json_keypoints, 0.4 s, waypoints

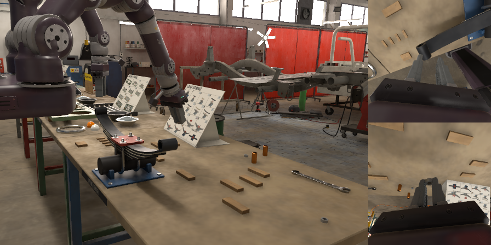R 557 17 185, 40 16 -90, -38 93 0, 16. L 337 297 265, -1 0 -100, -55 -84 0, 32. Base. Camera -58 -1030 425, 51 84 -20, 86 -52 2
{"right": {"points": [508.6, -2.6, 292.6, 563.9, 0.5, 184.6, 550.2, 33.9, 184.6]}, "left": {"points": [337.8, 297.1, 384.6, 322.6, 275.5, 264.7, 350.9, 318.8, 264.5]}, "base": [0.0, 0.0, 0.000]}

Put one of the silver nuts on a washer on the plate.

{"right": {"points": [508.5, -3.2, 292.8, 560.6, 7.4, 184.8, 553.0, 25.9, 184.8]}, "left": {"points": [337.7, 296.3, 384.9, 322.4, 274.8, 265.0, 350.7, 318.2, 264.8]}, "base": [-104.8, 22.6, 0.000]}
